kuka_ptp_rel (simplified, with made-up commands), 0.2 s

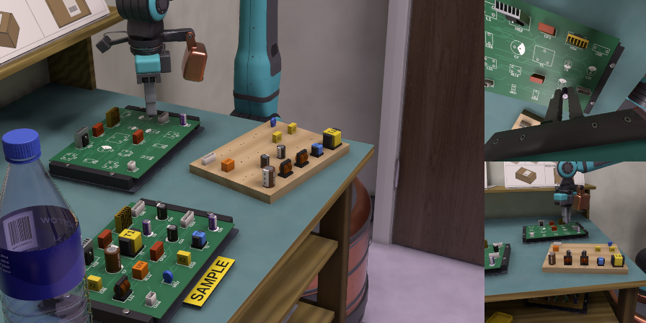R joints -10 -10 114 0 76 -123, 542 83 921, 0 1 -100, -74 -68 -1, 12. Camera 1655 1109 1582, -72 -52 -46, -58 82 -2

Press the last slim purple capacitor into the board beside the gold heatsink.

PTP_REL {A1 2.31, A2 0.66, A3 -0.13, A4 -0.25, A5 -0.52, A6 -10.34}
GRIP(0.0)
